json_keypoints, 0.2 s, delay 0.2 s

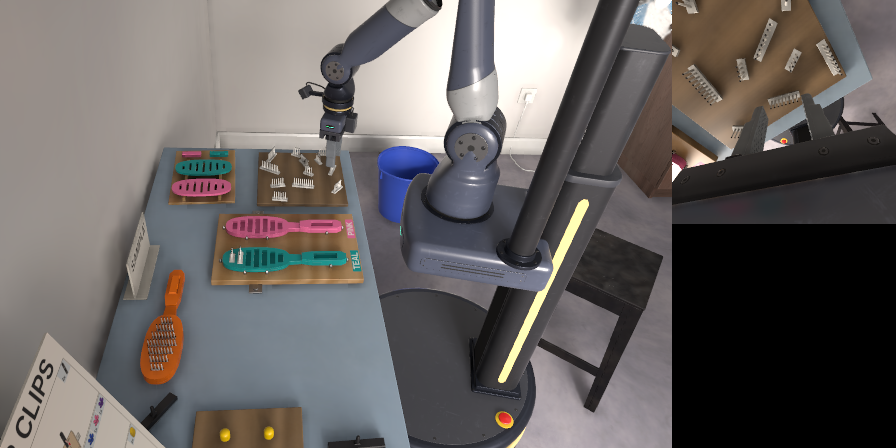R 355 -58 50, 0 0 -100, -10 -100 0, 43. Base. Camera 237 1003 717, 7 -77 -63, -99 -15 8
{"arm": {"points": [355.4, -57.7, 169.7, 358.0, -26.9, 49.6, 351.7, -89.4, 49.8]}, "base": [0.0, 0.0, 0.000]}

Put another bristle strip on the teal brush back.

{"arm": {"points": [355.4, -57.3, 152.1, 357.9, -26.4, 32.0, 351.6, -88.9, 32.2]}}
